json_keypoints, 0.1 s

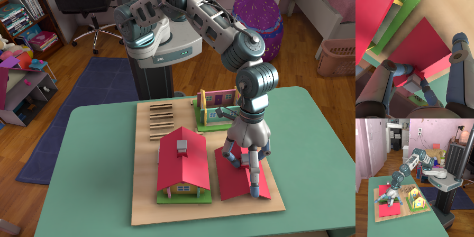R 722 67 84, 26 -9 -96, 33 94 0, 22, tips 0 -20 156, 110 0 150, 0 21 157, -109 0 150. Camera 970 -201 683, -61 19 -77, 35 94 -5
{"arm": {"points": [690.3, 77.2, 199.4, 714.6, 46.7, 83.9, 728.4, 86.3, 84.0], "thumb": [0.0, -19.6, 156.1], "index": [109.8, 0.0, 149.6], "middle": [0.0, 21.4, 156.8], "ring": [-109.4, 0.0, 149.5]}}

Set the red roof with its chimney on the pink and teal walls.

{"arm": {"points": [690.3, 76.9, 217.4, 717.3, 53.7, 102.0, 725.9, 79.6, 102.1], "thumb": [0.0, 5.9, 140.6], "index": [105.8, 0.0, 151.9], "middle": [0.0, -17.0, 129.3], "ring": [-102.4, 0.0, 153.5]}}
